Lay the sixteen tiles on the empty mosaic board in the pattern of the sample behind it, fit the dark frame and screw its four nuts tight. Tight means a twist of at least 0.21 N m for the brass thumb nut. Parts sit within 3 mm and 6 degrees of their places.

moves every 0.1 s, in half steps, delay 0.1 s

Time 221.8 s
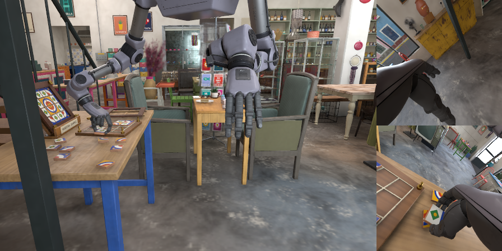C516 R394581531493600501599507484043t515518624i523576625m505576625r488542556l473539552e426487574 L525539391500600500515500599096t515512623i526395624m505394625r484394622l460398603e569500485

R496504613
R497510593502498503500
R498512559501498502500
R501510531
R502506513
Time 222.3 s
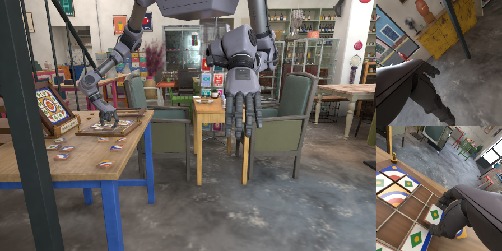C516 R394583554491600501599510486043t515518624i523576625m505576625r488543556l472540551e424477582 L525539391500600500515500599096t515512623i526395624m505394625r484394622l460398603e569500485

R501502504
hold
hold
hold
R498510501t500507499i500496499m500496499
R496518501t499500500i500499500m500499500
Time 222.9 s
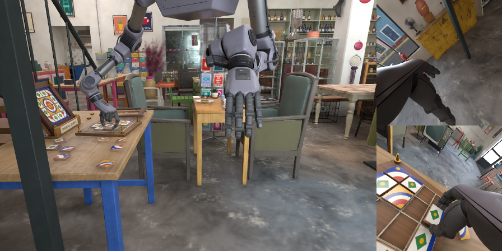C516 R394583555491600501599509486043t515518624i523576625m505576625r488543556l472540551e424478581 L525539391500600500515500599096t515512623i526395624m505394625r484394622l460398603e569500485

R497514499t500499500i500501500m500501500
R497506499
Rt501500500i500501500m500501500
R501502497t501499500i500502500m500501500
R504496488t500494500i501505500m500505500
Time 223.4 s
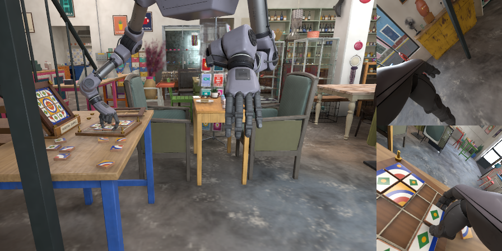C516 R393586555490600502599510486047t515516624i523578625m505578625r488543556l472540551e425480580 L525539391500600500515500599096t515512623i526395624m505394625r484394622l460398603e569500485

R510488472500502500500t500493500i501506500m500506500r500498504l500499504
R517484443499504498500i500504500m500504500r500499505l500498506
R522484418499506498500t500498500i500501500r500499505l500498507
R528490395499508496500r500499506
R534496381499508496500t500501500l500500503
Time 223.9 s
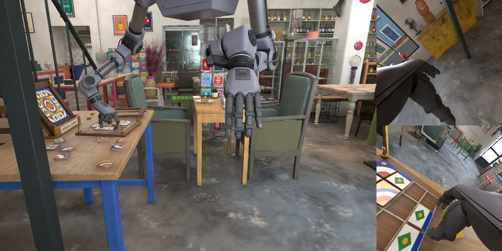C516 R397583542491600501598509483059t515510624i524583625m505583625r488541561l473538557e428484578 L525539391500600500515500599096t515512623i526395624m505394625r484394622l460398603e569500485

R537500372499508496500r500499504
R536500370498510497500
R534500374498510497500
R533500377501508497500
R535500376501508497500
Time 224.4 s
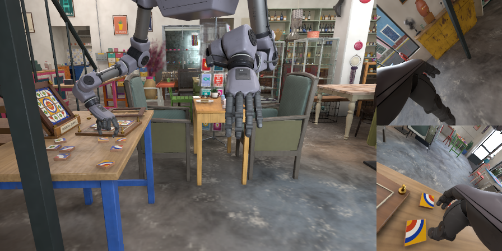C516 R406582510495600501597505476058t515511624i524583625m505583625r489540566l473538559e439501557 L525539391500600500515500599096t515512623i526395624m505394625r484394622l460398603e569500485

R537500375498508497500
R537500375498510497500
R535500373499510496500
R534504374499508496500
R534508378499508498500
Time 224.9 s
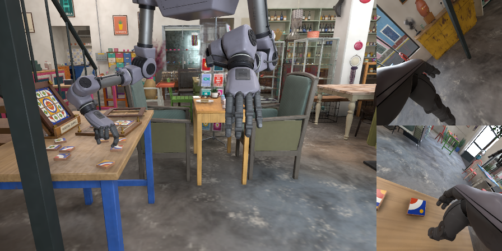C516 R415582478498600501595502468058t515511624i524583625m505583625r489540566l473538559e449510529 L525539391500600500515500599096t515512623i526395624m505394625r484394622l460398603e569500485

R532520392499508498500
R525528416499506498500
R514524442
R508514468
R505508489500502500500
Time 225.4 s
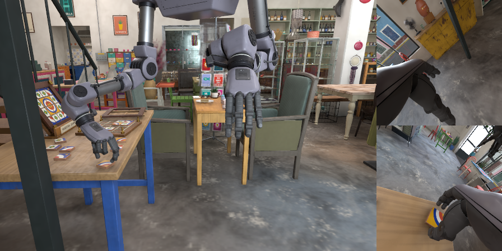C516 R421587455500600500593500464058t515511624i524583625m505583625r489540566l473538559e451510511 L525539390500600500515500599096t515512623i526395624m505394625r484394622l460398603e569500485

hold
hold
R498500501
hold
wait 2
R498510501t500504500i500496500m500497500
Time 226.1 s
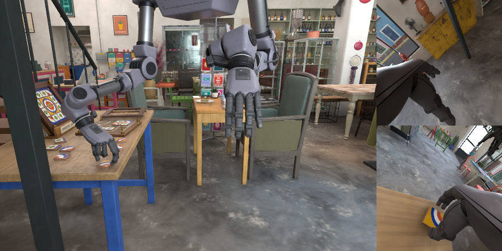C516 R422588455500600500593500463058t515511624i524583625m505583625r489540566l473538559e451510510 L525539390500600500515500599096t515512623i526395624m505394625r484394622l460398603e569500485

R498520501t500507500i499493500m500493500
R498516501500498500500t500510500i499490500m500490500
Rt500511500i499490500m500489500
Rt500503500i500499500m500500499
Rt500508499i500498500m500499499r500500498l500500498
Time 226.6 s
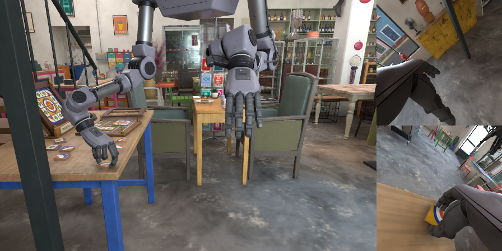C516 R422591455500600500593500464044t515516625i523575626m505575626r489540566l473538559e450510509 L525539390500600500515500599096t515512623i526395624m505394625r484394622l460398603e569500485

Rt501515497i500496499m500496498r500500497
R498500501500502500500t501513498i500494499l500500497
R493492507500510500500t501515497i499491498m500491498r500500497
R484482516500520500500r500500497l500500498
R469466533498540501500l500500498
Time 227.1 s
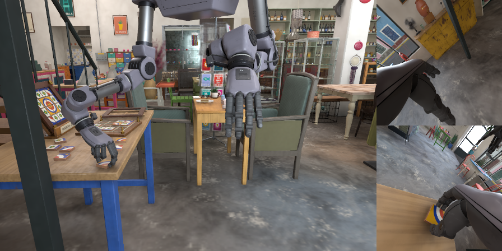C516 R420589456500600500590500457043t515518624i523576625m505576625r489540562l473538556e450510513 L525539390500600500515500599096t515512623i526395624m505394625r484394622l460398603e569500485

R453450548498560501500r500500497l500500498
R442440565500576500500
R437436575500588500500r500501497l500501498
R440434583499592498500
R443436591497594499500
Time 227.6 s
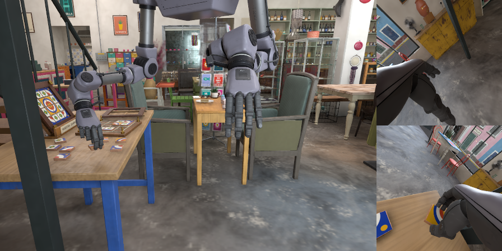C516 R406574473500600501544501410043t515518624i523576625m505576625r488541558l473539553e448506548 L525539390500600500515500599096t515512623i526395624m505394625r484394622l460398603e569500485

R450448598498592501500m500493498r500501498l500501498
R456462607498594501500
R465480613498592501500
R471492615498588501500
R480500614499580503500
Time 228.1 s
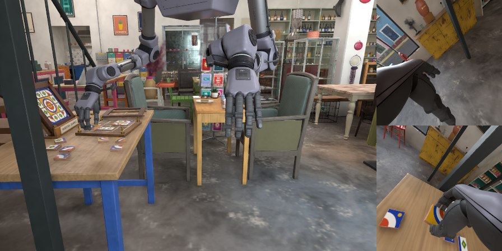C516 R395566500501600501465501406043t515518624i523576625m505576625r488542556l472539551e448487581 L525539391500600500515500599096t515512623i526395624m505394625r484394622l460398603e569500485

R487504607499570503500
R491506602499566503500
R494512603501562502500
R498522605501560502500
R500528608501560502500t502515498m500493499r500501500l500501500
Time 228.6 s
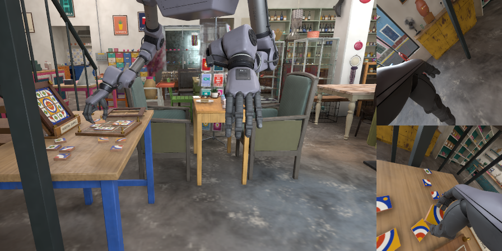C516 R393568526501600500419501441043t515518624i523575625m505576625r488542556l472539551e453474593 L525539391500600500515500599096t515512623i526395624m505394625r484394622l460398603e569500485

R503540623501566502500
R504552639498574501500
R506556643498576501500
R508550627500568500500
R507538597500552500500
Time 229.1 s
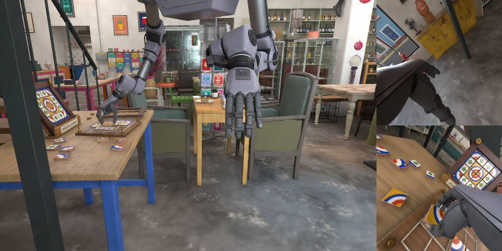C516 R394580560500600500400500498043t515517624i523575625m505576625r488543556l472540551e456470596 L525539391500600500515500599096t515512623i526395624m505394625r484394622l460398603e569500485

R504522560500532500500
R500510529501516502500
hold
hold
hold
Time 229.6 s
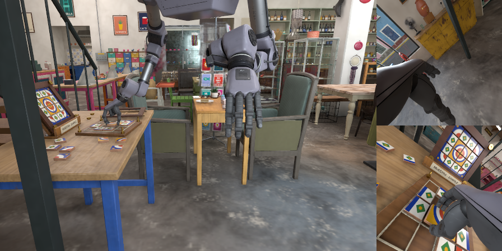C516 R394583568500600500401500513043t515517624i523575625m505576625r488543556l472540551e457471595 L525539390500600500515500599096t515512623i526395624m505394625r484394622l460398603e569500485

hold
R500512500t501511499i500495500m500495499
R500522500t500503500i500498500m500499500
R500518500t500499500i500501500m500501500
R501508502
Rt500499500i500501500m500501500
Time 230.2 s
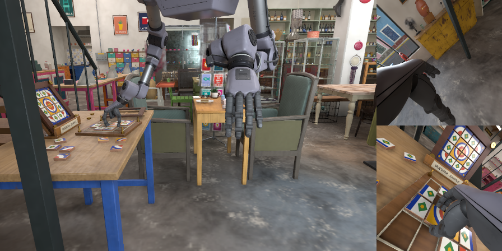C516 R394587568500600500401500513046t515516625i523577625m505577626r488543556l472540551e458474593 L525539390500600500515500599096t515512623i526395624m505394625r484394622l460398603e569500485

R500500500i500501500m500501500
R501492494499498498500t500497500i500504500m500504500
R499484484500492500500t500495500i501506500m500506500r500499503l500499503
R498474453500480500500m500505500r500498506l501498505
R499470416500466500500i500502500r500497507l501498506
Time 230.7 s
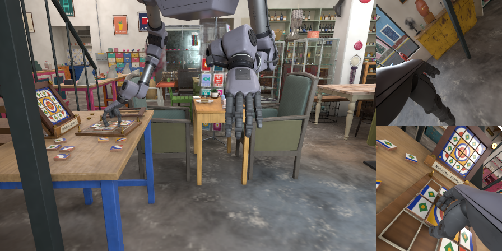C516 R394585566500600500400500510055t515512625i524582625m505582626r488542557l472540552e458473594 L525539391500600500515500599096t515512623i526395624m505394625r484394622l460398603e569500485

R503474371500446500500t500499500r500498506l500498505
R505484345500434500500r500499504
R506494354500436500500r500500503l500500502
R508498379500442500500
R512500398500446500500l500500501
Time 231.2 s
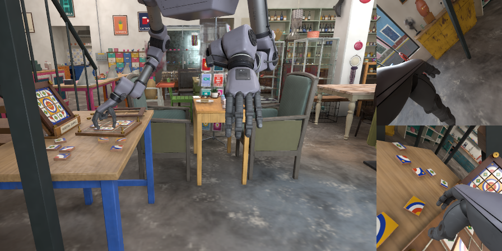C516 R395580533500600500408500462058t515510625i524583625m505583626r489540565l473538559e463482586 L525539390500600500515500599096t515512623i526395624m505394625r484394622l460398603e569500485

R516498405500444500500
R521500409500442500500
R528500416500438500500
R539500418500430500500
R550502428502424499500
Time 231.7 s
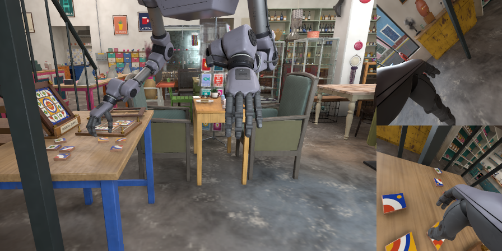C516 R401580509499600500439500421058t515510625i524583625m505583626r489540566l473537559e465491576 L525539390500600500515500599096t515512623i526395624m505394625r484394622l460398603e569500485

R560510443501422497500
R565520454501420497500
R562532471499430498500
R553538482499442498500
R533530492501464497500
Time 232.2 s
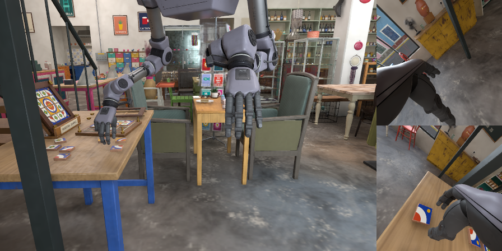C516 R416585496499600499498499400058t515510625i524583625m505583626r489540566l473537559e464496569 L525539390500600500515500599096t515512623i526395624m505394625r484394622l460398603e569500485

R519518497501478497500
R508508502
hold
hold
hold
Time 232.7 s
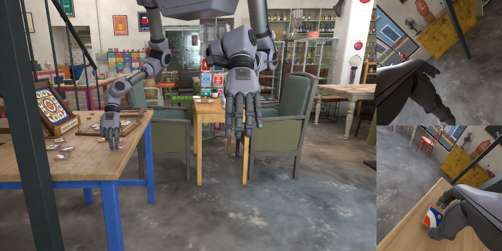C516 R420588495500600499512499401058t515510625i524583625m505583626r489540566l473537559e463498568 L525539391500600500515500599096t515512623i526395624m505394625r484394622l460398603e569500485

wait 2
R500504500m500499500
R502512499t500503500i500496500m500496500
R502520499t500507500i499493500m500492500
R502516499t500510500i499490500m500490500
Rt500511500i499493500m500494500
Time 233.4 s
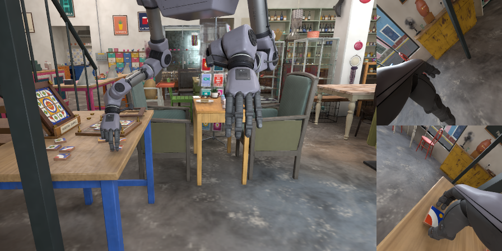C516 R420591495500600500512500401049t515514625i523578625m505578626r489540566l473537559e463499566 L525539390500600500515500599096t515512623i526395624m505394625r484394622l460398603e569500485

Rt500499500i500499500m500499500
Rt500505499i500498500m500497499
Rt501510498i500495499m500494498r500500497l500500498
R498500504t501515498i499493499m500493498
R491494511t501514498m500493498r500500497l500500497
R479484523503502501500t501516498i499492499m500491498r500500497
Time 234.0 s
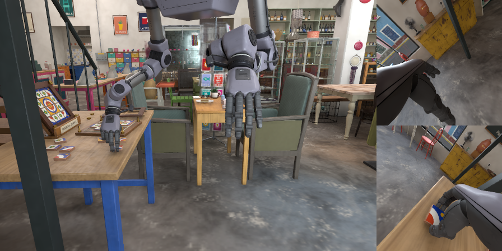C516 R420591496500600500512500401044t515517625i523575625m505575625r489540563l473537558e462498567 L525539390500600500515500599096t515512623i526395624m505394625r484394622l460398603e569500485

R461470546503506501500l500500498
R442458568503508501500r500500497l500500498
R425458589504510499500r500501497l500500498
R417466599504512499500
R414482601504512499500t501516497m500492498r500501497l500501498
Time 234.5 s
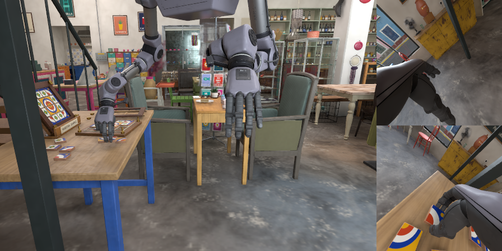C516 R406582512500600503506503400043t515516625i523575626m505575625r489541559l473537555e444484584 L525539391500600500515500599096t515512623i526395624m505394625r484394622l460398603e569500485

R411492605506512501500
R410498606506512501500
R415500603506512501500r500501499l500501498
R415500603504512499500
R415500603504512499500
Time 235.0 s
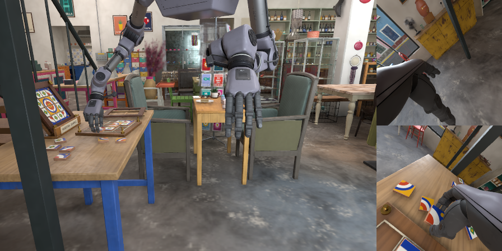C516 R384581539500600507495507400043t515517625i523575626m505575625r488542556l473539552e421466589 L525539391500600500515500599096t515512623i526395624m505394625r484394622l460398603e569500485

R420504589504512499500
R440510572504510499500
R462512547
R479510526502504499500
R491506511
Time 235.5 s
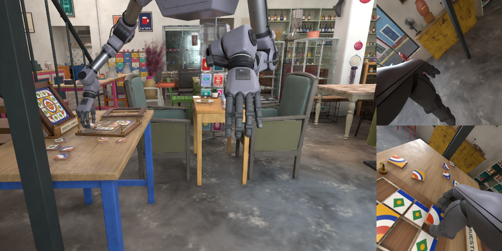C516 R368583557501600510487510401043t515517625i523575626m505575625r488542556l472539551e415468584 L525539391500600500515500599096t515512623i526395624m505394625r484394622l460398603e569500485

hold
hold
hold
hold
R500510500t501508499i500496499m500496499
R500518500t500499500i500499500m500499500
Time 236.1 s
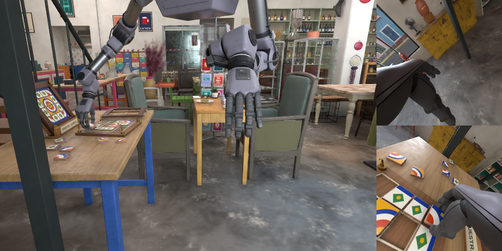C516 R367583558502599510486510401043t515517625i523575626m505575625r488542556l472539551e415469583 L525539391500600500515500599096t515512623i526395624m505394625r484394622l460398603e569500485

R502516499i500501500m500501500
R502508499i500501500
Rt500501500i500502500m500502500
R503502501t500499500
R511496498498500501500t500496500i500505500m500505500
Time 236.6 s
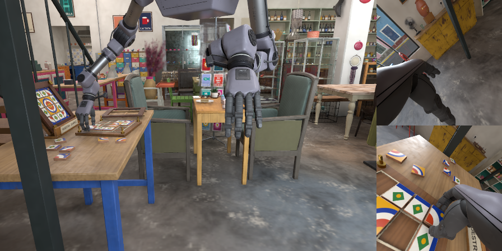C516 R367586558502599510486510402047t515514625i523577626m505577626r488542556l472539551e416471582 L525539391500600500515500599096t515512623i526395624m505394625r484394622l460398603e569500485

R524488493496500501500t500493500i501506500m500506500r500499505l500499504
R548474485494502502500t500496500l500498505
R568466479491502501500t500499500r500499505l500498505
R584472475491500501500r500499505l500500505
R588486473488500501500t500501500r500499505l500500503
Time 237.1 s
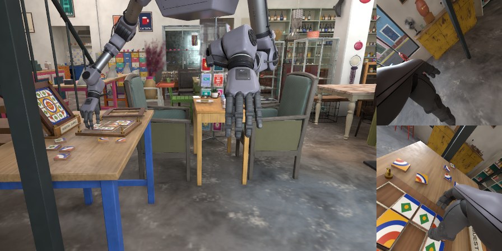C516 R378580555501600506485506401058t515510625i524582626m505583626r489541561l473537556e416459590 L525539391500600500515500599096t515512623i526395624m505394625r484394622l460398603e569500485

R574504477t500501500l500500502
R549516484493502500500l500500501
R528518491
R509514496
R502508499
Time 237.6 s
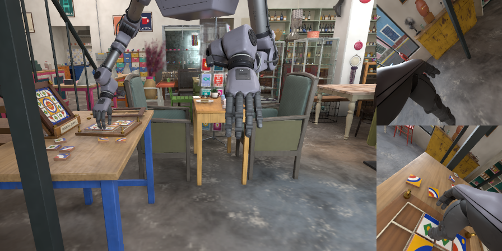C516 R392582550500600500484500401057t515510625i524583626m505583626r489540566l473538559e422461592 L525539390500600500515500599096t515512623i526395624m505394625r484394622l460398603e569500485

hold
hold
hold
hold
R500506500
R500512500
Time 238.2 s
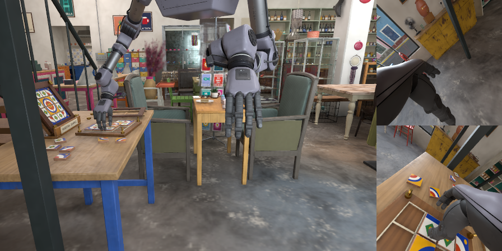C516 R392583550500600500484500401057t515510625i524583626m505583626r489540566l473538559e423462592 L525539391500600500515500599096t515512623i526395624m505394625r484394622l460398603e569500485

R501510502
R499504506
R499502510
R501502509
R502500511
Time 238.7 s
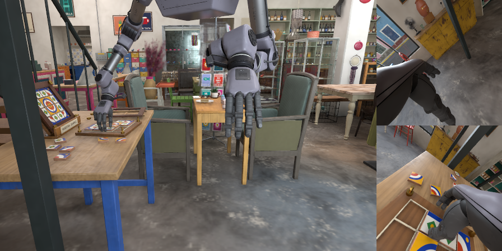C516 R392585551500600500484500401057t515511625i524583626m505583626r489540566l473538559e424464592 L525539391500600500515500599096t515512623i526395624m505394625r484394622l460398603e569500485

R502500511
R501500509
R502498506
R501488504
R499478503
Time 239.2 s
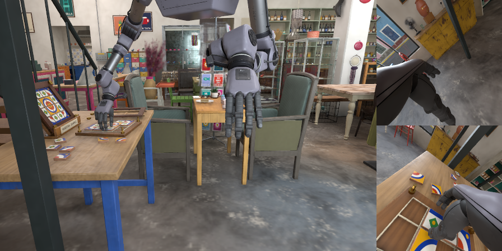C516 R393584553500600500484500401057t515511625i524583626m505583626r489540566l473538559e423462592 L525539390500600500515500599096t515512623i526395624m505394625r484394622l460398603e569500485

R498480501
R500488500
hold
hold
hold
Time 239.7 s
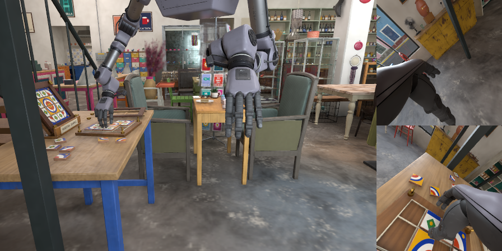C516 R393581554500600500484500401057t515511625i524583626m505583626r489540566l473538559e420458593 L525539390500600500515500599096t515512623i526395624m505394625r484394622l460398603e569500485

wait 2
R491494489500498500500
R482486476
R462480453500496500500
R448482436500494500500
R434490416500492500500
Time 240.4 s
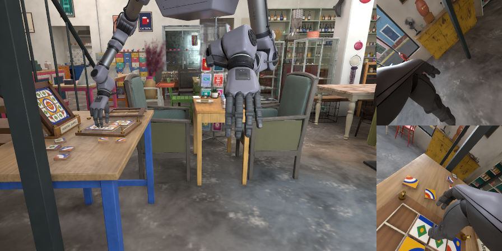C516 R386578545500600500487500401057t515511625i524583626m505583626r489540566l473538559e417458591 L525539391500600500515500599096t515512623i526395624m505394625r484394622l460398603e569500485

R428496406500490500500
R423500400500490500500
R419500400501490502500
R419502400501492502500
R421506404499492503500
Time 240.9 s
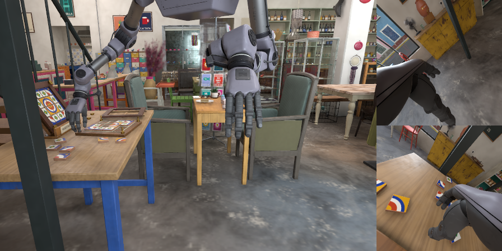C516 R366577520501600500496500400057t515511625i524583626m505583626r489540566l473538559e417477578 L525539391500600500515500599096t515512623i526395624m505394625r484394622l460398603e569500485

R422520405499492503500
R427534412501490502500
R444542427
R459542446500494500500
R478532471
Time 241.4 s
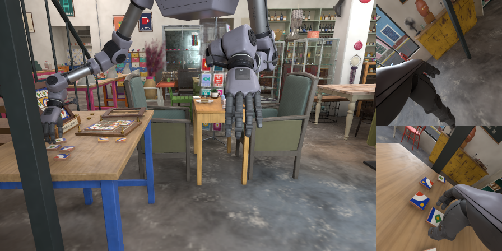C516 R350586500501600500503500400057t515511625i524583626m505583626r489540566l473538559e410493546 L525539390500600500515500599096t515512623i526395624m505394625r484394622l460398603e569500485

R491520487
hold
hold
hold
R498500501
